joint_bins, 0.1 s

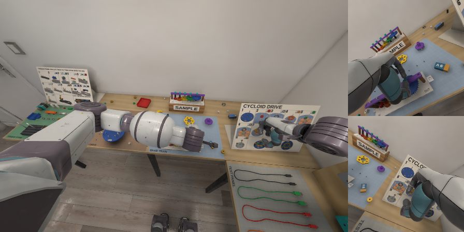R joints 74 91 -82 139 43 -56 63, 465 -367 212, 0 0 -100, 100 1 0, 11, tips 24 36 133, 26 80 135, 9 54 93. L joints 70 29 -96 125 20 -96 99, 481 -42 73, 1 0 -100, -100 -5 -1, 3, tips 24 -41 134, 27 -74 135, 9 -55 78. Torso joints 553. Base. Head 9 50. Camera 126 11 708, 64 10 -76, 15 -99 0

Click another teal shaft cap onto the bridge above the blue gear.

128 128 128 128 128 128 128 23 128 128 128 128 128 128 128 128 128 131 129 128 131 131 127 129 25 128 126 128 128 128 128 128 127 130 128 128 128 128 128 128
